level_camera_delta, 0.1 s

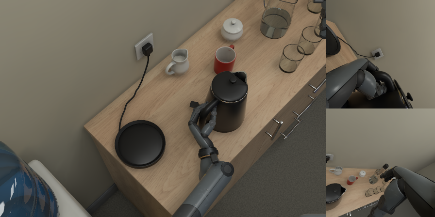R 345 679 611, 0 100 0, 1 0 100, 96, tips 17 -13 122, 29 106 123, 6 107 125, -18 107 121. L 117 1085 579, 48 -25 84, 86 -6 -50, 7, tips 17 -34 124, 24 -58 125, 6 -58 125, -14 -58 121. Camera 1242, -3 88 47, 100 3 0

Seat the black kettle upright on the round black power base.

R500500500 L499500501500499500493t501489497i499507498m500504499r500501500
